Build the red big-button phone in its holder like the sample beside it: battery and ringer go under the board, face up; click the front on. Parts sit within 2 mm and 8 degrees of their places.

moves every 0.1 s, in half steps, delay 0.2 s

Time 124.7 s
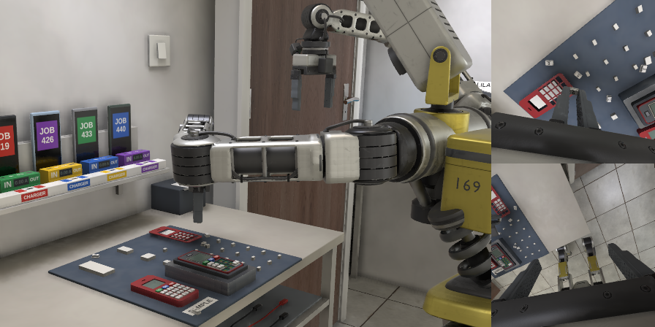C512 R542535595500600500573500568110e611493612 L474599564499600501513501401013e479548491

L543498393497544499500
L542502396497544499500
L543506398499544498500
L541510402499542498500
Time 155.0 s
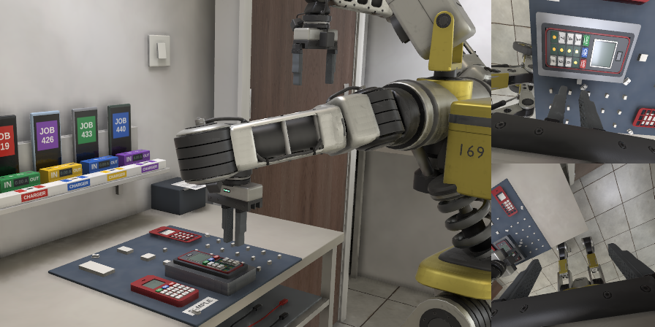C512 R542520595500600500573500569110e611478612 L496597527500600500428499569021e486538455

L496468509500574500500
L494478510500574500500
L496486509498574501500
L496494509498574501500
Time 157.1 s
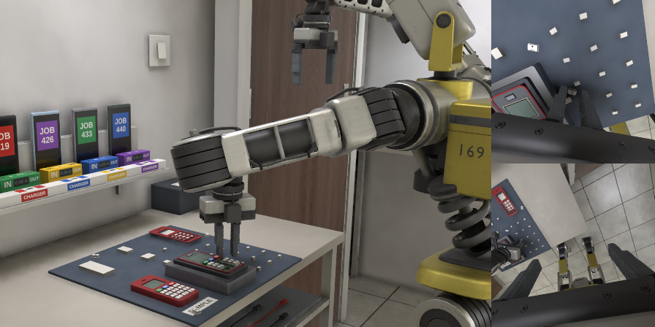C512 R542520595500600500573500569110e611478612 L492609534500600500594500534021e484543463

L501514497
L502512499
L500510500
L500506500
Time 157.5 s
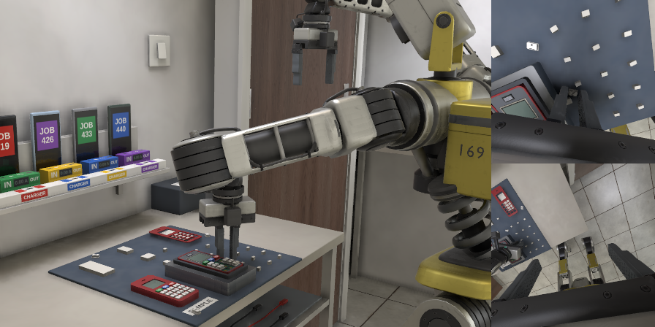C512 R542520595500600500573500569110e611478612 L492611534500600500594500535018e484544463

hold
L500500500500500500493
hold
hold
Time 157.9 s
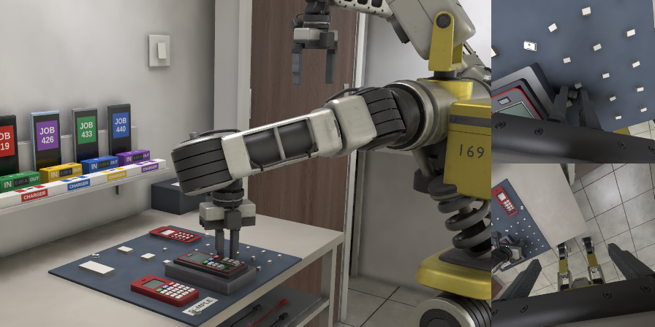C512 R542520595500600500573500568110e611478612 L492612534500600500594500535018e484544463

hold
hold
L500494500
L500484500
L500470500500502500500
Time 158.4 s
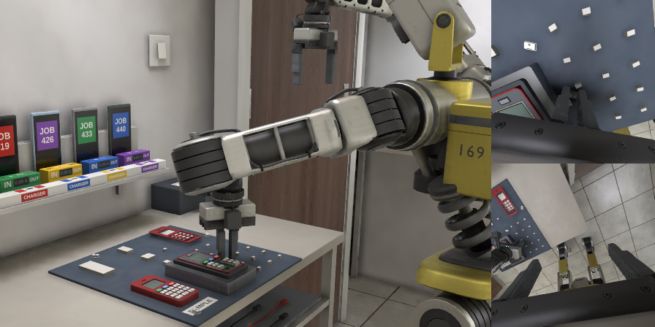C512 R542520595500600500573500568110e611478612 L492612534500600500594500535013e484544463

L499456498500506500500
L500434496500518500500e497470490
L498418492500532500500
L497416486500550500500
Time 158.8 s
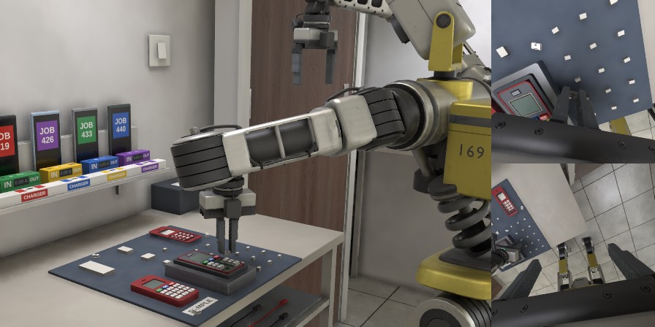C512 R542520595500600500573500568110e611478612 L492605533500600500595500532013e484542462

L497424481500566500500
L498438479500574500500
L495454478500576500500
L495468478498576501500
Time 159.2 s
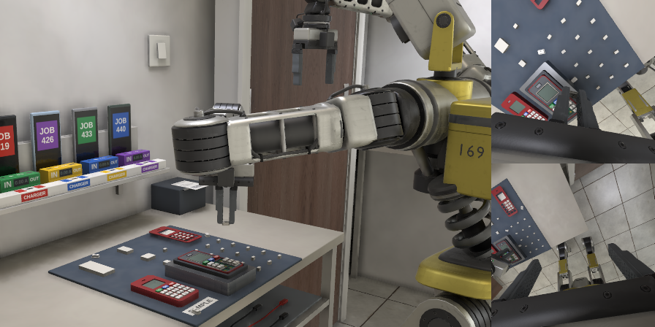C512 R542520595500600500573500569110e611478612 L491587530500600501600500492013e484535459

L496476480498576501500
L496484480499576498500
L495490478499576498500
L495496478500576500500
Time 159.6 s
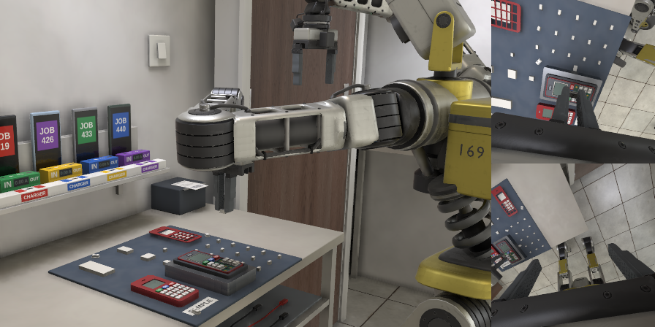C512 R542520595500600500573500568110e611478612 L491581526499600500584501446013e486532454

L496500480500576500500
L496506480500576500500
L496512480500576500500
L495520478500576500500
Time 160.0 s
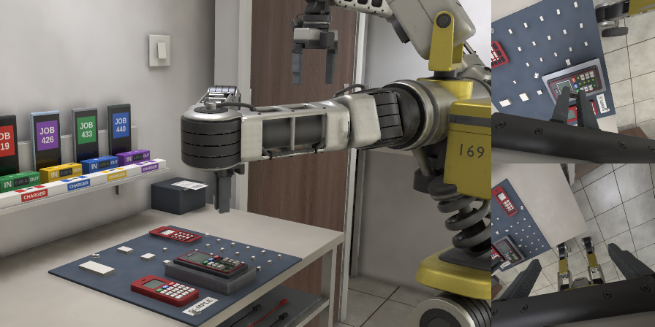C512 R542520595500600500573500568110e611478612 L489580521500600500535500407013e488531449

L495530478500576500500
L496542480500574500500
L497554481500570500500
L496562484500556500500
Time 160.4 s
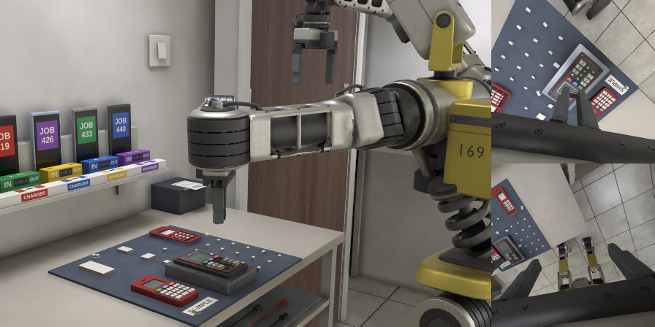C512 R542520595500600500573500568110e611478612 L489584517500600500487500401013e491530445

L496564488500540500500
L497554495500522500500
L499536498
L500518500501502502500
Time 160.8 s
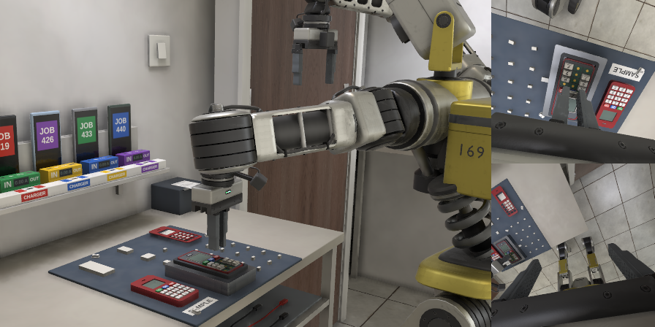C512 R542520595500600500573500568110e611478612 L488598513500600499446500416013e492531442

hold
hold
hold
L501502502
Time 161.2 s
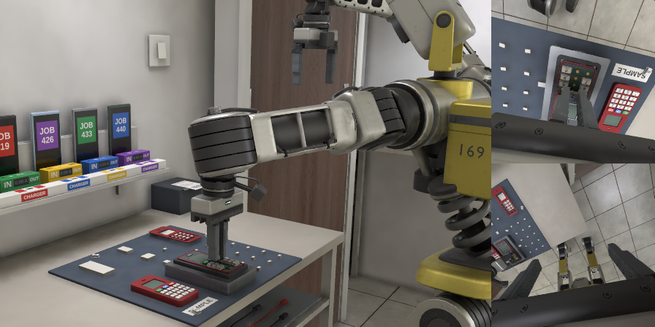C512 R542520595500600500573500568110e611478612 L488602513500600500444500417013e492532443

L501504502
L501506502
L500506500
L499504498
L499502498
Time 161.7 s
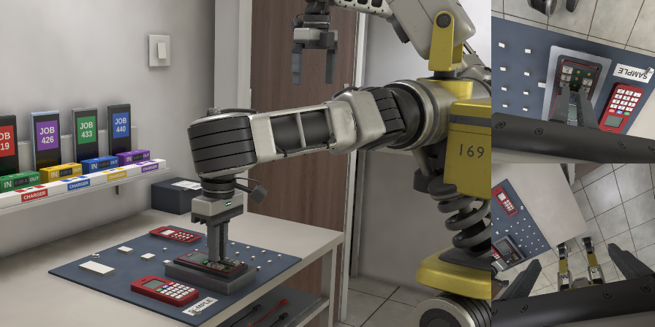C512 R542520595500600500573500568110e611478612 L488602513500600500444500417013e492532443

hold
hold
L500502500500500500504
hold
L500496500
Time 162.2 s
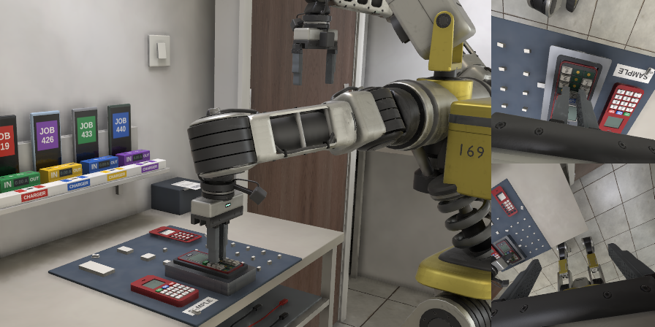C512 R542520595500600500573500569110e611478612 L488603513500600500444500417013e492532443

L500488500
L500474500500498500500
L501458502500496500500
L503440505500484500500
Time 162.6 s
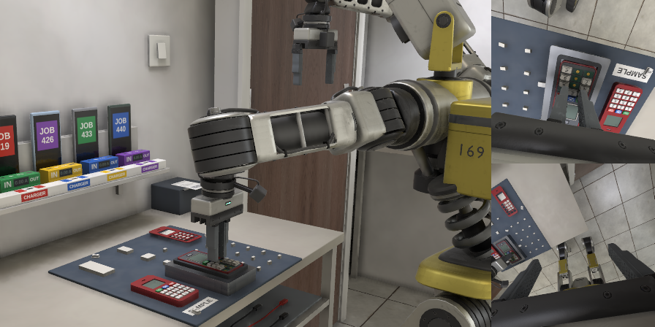C512 R542520595500600500573500569110e611478612 L488601513500600500444500417017e492532443

L505426513500464500500
L505428518500448500500
L507442521500436500500e485494519
L509462525499430498500e482498525
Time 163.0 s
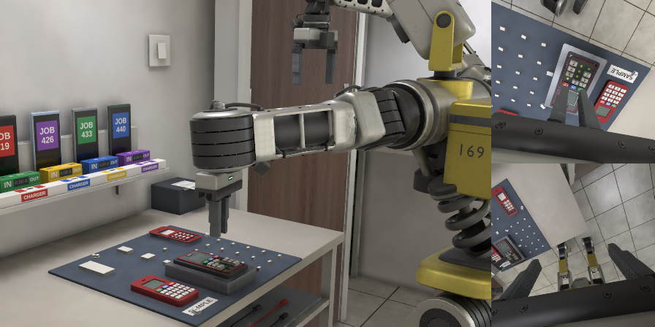C512 R542520595500600500573500568110e611478612 L488588515499600500461500408017e492530442

L509480525499428498500e483502527
L509496525500428500500
L509506525500428500500
L509518525500428500500
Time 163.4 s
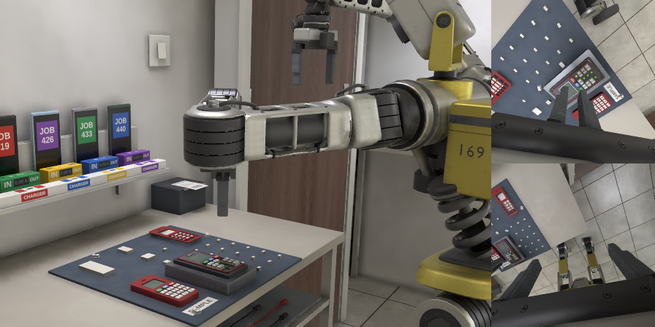C512 R542520595500600500573500568110e611478612 L490581519500600500504500400017e489530447

L509532525500428500500
L508554523500430500500
L507578521500432500500
L507590517500444500500
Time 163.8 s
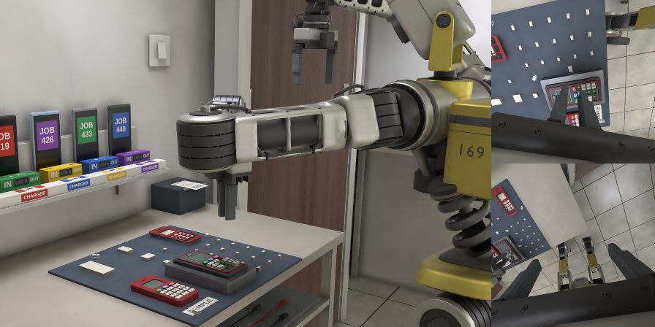C512 R542520595500600500573500568110e611478612 L492586525500600500560500420017e486533453

L504584512501466502500
L501568506501482502500
L501550502
L501530502e498502501
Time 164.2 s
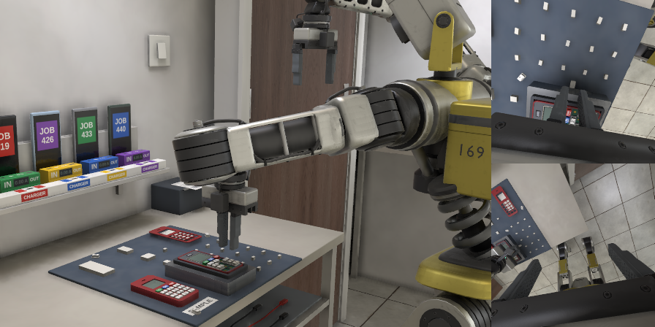C512 R542520595500600500573500569110e611478612 L493604529500600500583500445017e485539457

L500512500
hold
hold
L500506500
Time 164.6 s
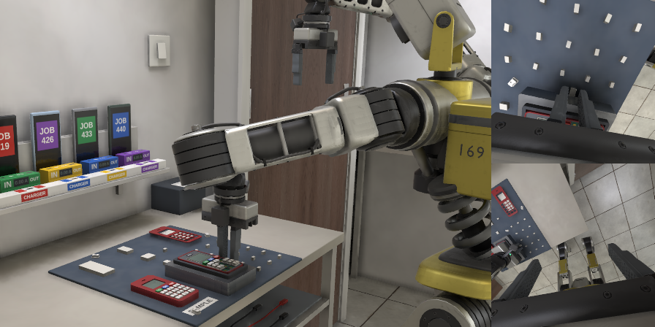C512 R542520595500600500573500568110e611478612 L493609529500600500584500446017e485540458

L502512499
L502514499
L500512500500498500500
L498508501
L500506500
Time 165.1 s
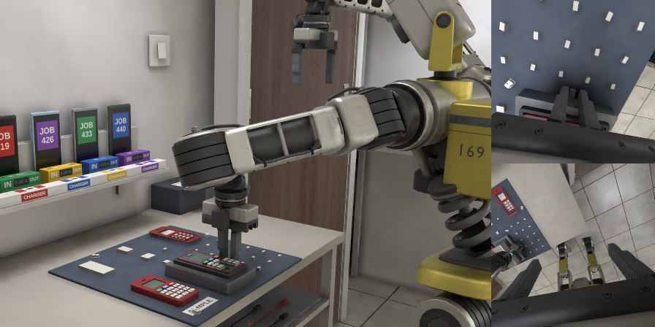C512 R542520595500600500573500568110e611478612 L493611529500600500584500446017e485541459

hold
L500502500500500500491
hold
hold
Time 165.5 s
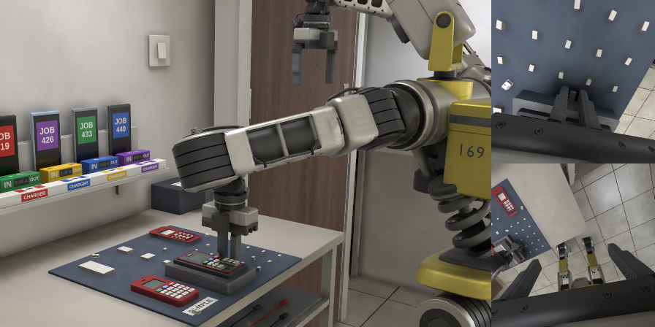C512 R542520595500600500573500568110e611478612 L493613529500600500585500447017e485542459

hold
hold
hold
L500498500
L500492500
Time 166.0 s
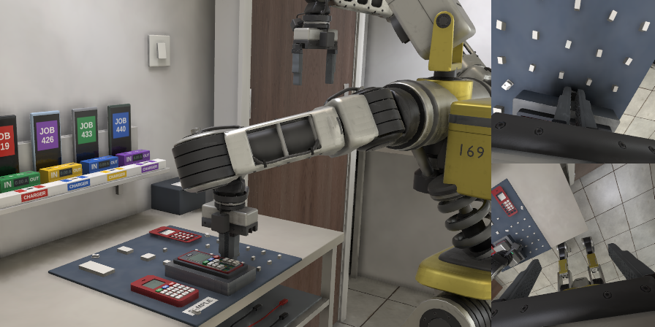C512 R542520595500600500573500568110e611478612 L493613529500600500585500447009e485542459

L500484500
L498468501
L495450503500498500500
L488430511500490500500
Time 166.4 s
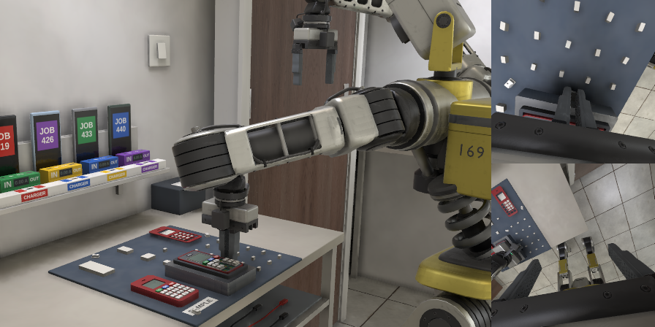C512 R542520595500600500573500568110e611478612 L493611529500600500585500447009e485541459

L477420521500480500500
L459422538500464500500
L441434551499452498500
L429466562499442498500
